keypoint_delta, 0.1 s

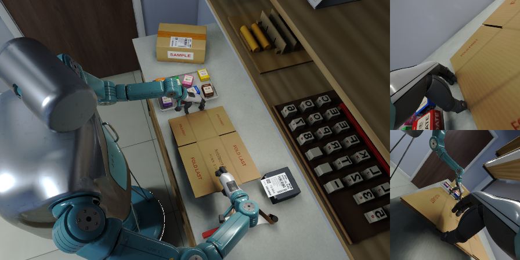R 149 1063 360, -12 93 36, -29 -38 88, 56, tips 15 7 124, 21 78 125, 4 77 125. L 42 1146 758, 4 100 -8, -92 1 -38, 57, tips 14 -11 124, 20 -84 125, 5 -82 125. Base. Camera 1161, 4 87 49, 100 -4 0

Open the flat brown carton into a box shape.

R498482505491492524500498496t500517499i500500500m500500500 L498501505501497481509498485t505501500i502501500m499499500 B500500500
